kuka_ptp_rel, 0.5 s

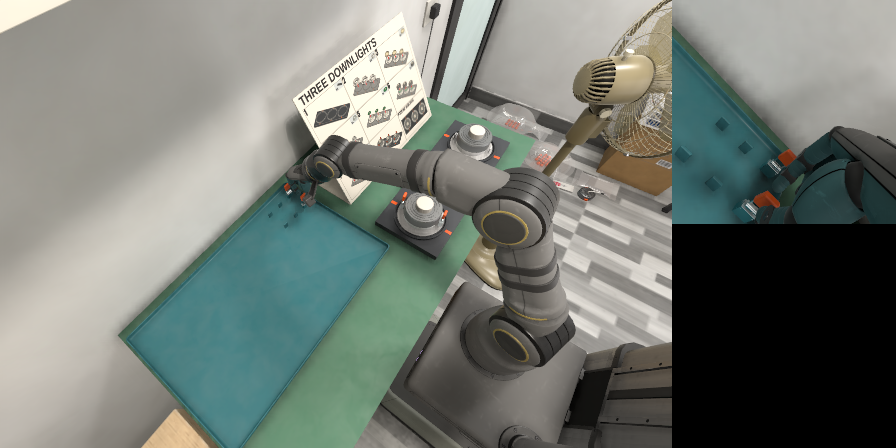R joints 18 26 19 86 -13 33 7, 607 -13 61, 0 0 -100, 100 -2 0, 7, tips 13 25 104, 13 54 105, 6 36 62. Torso joints 482. Base. Camera 238 287 688, 34 -38 -86, -80 -60 -5

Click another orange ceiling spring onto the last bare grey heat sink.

GRIP(0.5)
SET_thumb({thumb_x 0.0, thumb_y 5.4, thumb_z 0.0})
SET_index({index_x 0.1, index_y -3.9, index_z 0.0})
